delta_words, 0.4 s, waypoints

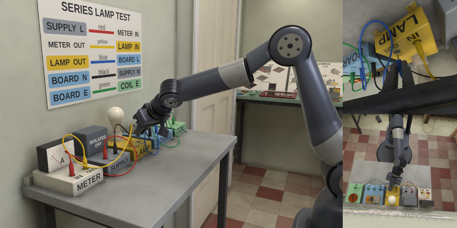R -110 275 935, -49 68 54, -73 1 -68, 11. Base. Camera 356, 0 22 98, 100 0 0

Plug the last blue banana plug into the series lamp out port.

R down 10 near 1 close 11 B500500500
